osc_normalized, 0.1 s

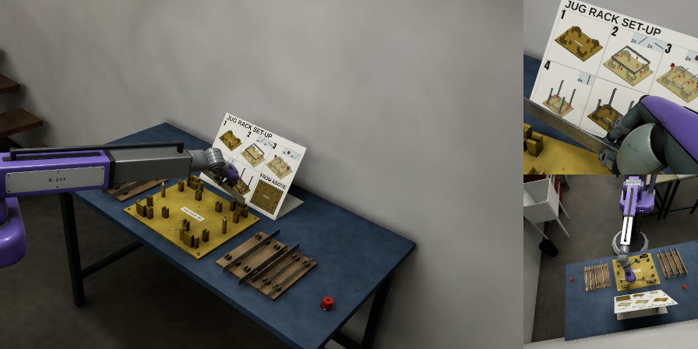R 846 152 110, -7 38 -92, 97 26 4, 0, tips 16 43 121, 21 57 122, 4 55 123, -12 54 119, -28 64 107. Base. Camera 113 -1299 1105, 46 73 -50, 87 -49 9

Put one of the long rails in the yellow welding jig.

[0.004, 0.060, -0.025, 0.003, 0.000, 0.084, 1.00, 0.000, 0.000, 0.000, 0.000, 0.000, 0.000, 0.000, 0.000, 0.000, 0.000, 0.000, 0.000, 0.000, 0.000, 0.000, 0.000, 0.000, 0.000]
